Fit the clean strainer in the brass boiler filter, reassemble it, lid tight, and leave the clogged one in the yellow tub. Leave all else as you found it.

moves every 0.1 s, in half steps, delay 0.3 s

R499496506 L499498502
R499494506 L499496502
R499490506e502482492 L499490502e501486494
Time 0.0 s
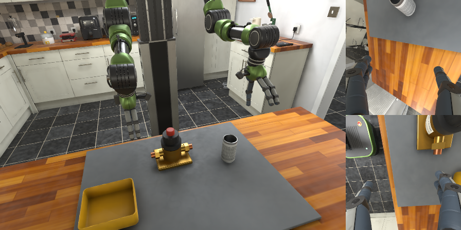C531 R458603405500600500528500404126t500425646i512574647m488574647e445517468 L581590416514588454475548584126t500575645i512426647m488426647e553527510

R500486504e503476490 L500486504e503484495
Re503478490
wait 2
L499498502
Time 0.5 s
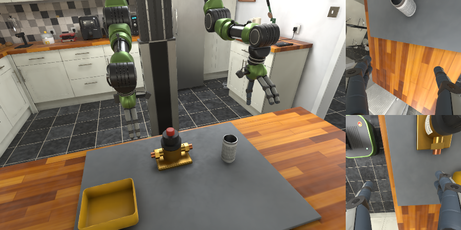C531 R458602405500600500528500404126t500425646i512574647m488574647e445516468 L581588416514588454475548584126t500575645i512426647m488426647e554526510

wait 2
R495498502497512501500t500505500i500495500m500495500 L487498500497492501500t500495500i500505500m500505500
R492498498494528503500t500512500i500488500m500488500 L470500497496482503500t500488500i500512500m500512500
R485498494490554506500t500511500i500489500m500489500 L442504493493466508500t500488500i500512500m500512500
R481498492486574508500t500511499i500490499m500490499 L419504490494452511500t500489500i500511500m500511500
R474494488484592509500t500511499i500490499m500490499 L398504487494442515500t500489500i500511500m500511500
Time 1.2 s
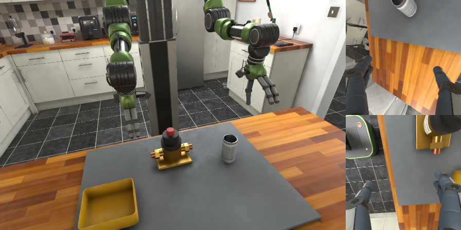C531 R457602405499600499522499402120t500431646i512567647m488567647e444516468 L579588415515587454471549583120t500569646i512432647m488432647e552526510

R474492490485600510500t500511500i500489500m500489500 L387500486495436518500t500489500i500511500m500511500
R470486488485606510500t500504500i500499500m500499500 L380500489496434520500t500489500i500511500m500511500
R471482491487608511500t500508501i500494501m500494501 L377498492497434521500t500489500i500511500m500511500
R469480494487612511500t500503500i500496500m500496500 L375498496499434522500t500489500i500511500m500511500
R469476499488614509500t500504500 L375494496501434523500t500489500i500511500m500511500
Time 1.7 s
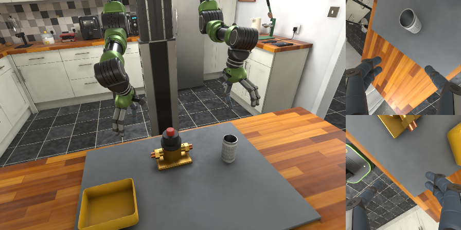C531 R452601401488599492456487411089t500447646i512553647m488553647e439523474 L558589412525588459434546559084t500551646i512450647m488450647e544528511

R468474501487616507500t500500499i500500499m500500499 L374492497503434524500t500493500i500506500m500506500
R465470501487616507500t500512499i500492500m500492500 L374490497504434525500t500493499i500505499m500505499
R464468503487618502500t500501500i500497500m500497500 L375490500507432529500t500497500i500503500m500503500
R463468505487618500500 L377488499509430530500t500494499i500505499m500505499
R463468505485618494500 L379486500510430533500t500484496i500513498m500513498
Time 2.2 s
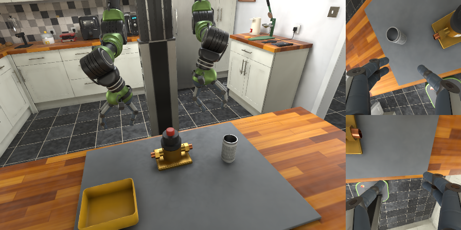C531 R443595400476597501404476487073t500456645i512546647m488546647e434532483 L526589411526593476406530513056t500536645i512463646m488463646e534527509

R463468505485616490500i500501500m500501500 L381486501510430533500t500496500i500503500m500503500
R465466506484610484500 L388486500511432534500t500504501i500498501m500498501
R469468506485600481500 L401488503512436532500
R475474504487578482500 L424490502511450526500
R483480502490556485500 L446492503506464519500i500499500m500499500
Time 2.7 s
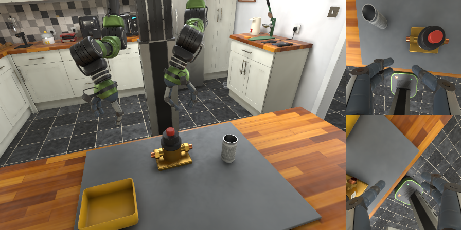C531 R435588400488599507430486570077t500452646i512546647m488546647e430539494 L499586411511599495408508463046t500531645i512468646m488468646e525524506

R492488502495530493500 L473494504503480511500
hold
hold
hold
R503498504500500500500
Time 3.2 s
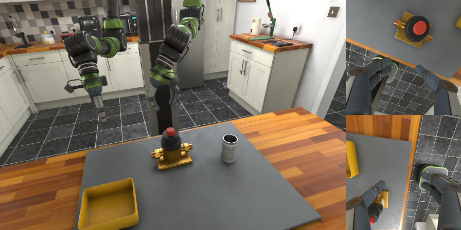C531 R432585400498600505455495589077t500452646i512546647m488546647e428542499 L489585411500600500417500444050t500534645i512467647m488467647e522522505

L501498503
R501498503
hold
hold
L503498504
R503496504 L504498505
R503496506 L505496507
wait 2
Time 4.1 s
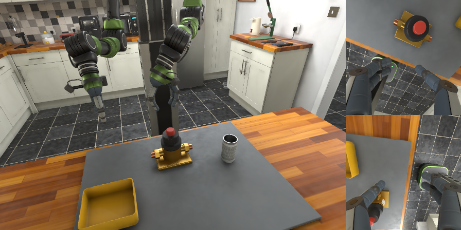C531 R432585400498600505455495589077t500452646i512546647m488546647e428541499 L490585410500600500417500444050t500534645i512467647m488467647e522522505

hold
hold
B505498501
B516493504
B528489507
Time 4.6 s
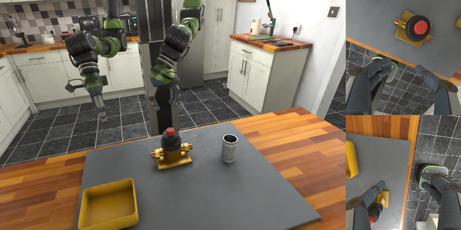C531 R432585401498600505455495589077t500452646i512546647m488546647e428542500 L490585411500600500417500444050t500534645i512467647m488467647e522523506

B536486509
B538485509
B534486508
B524490506
B511496503
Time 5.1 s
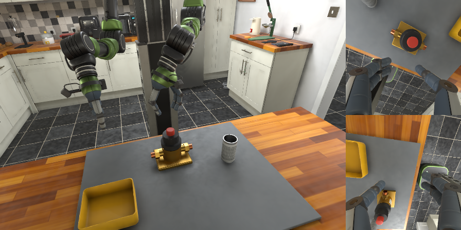C531 R435585384498600505453495588077t500452646i512546647m488546647e429541483 L493585396500600500419500442050t500534645i512467647m488467647e522522491

hold
R503486518497500501500
hold
hold
hold
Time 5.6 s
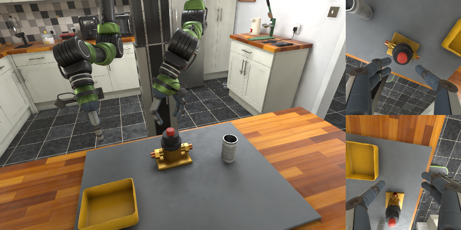C531 R437584378498600504452495588077t500452646i512546647m488546647e429542477 L494584390500600500419500441050t500534645i512467647m488467647e523524486

hold
hold
hold
hold
hold
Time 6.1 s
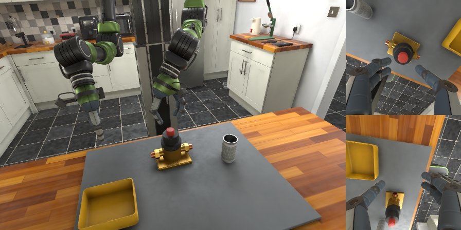C531 R437586376498600505452495588077t500452646i512546647m488546647e429542476 L494586388500600501419500441050t500534645i512467647m488467647e523523485

hold
L504516498t500497500i500503500m500503500
L505534496t500495500i500505500m500505500
L505548499t500495500i500505500m500505500
L503552502t500495500i500505500m500505500
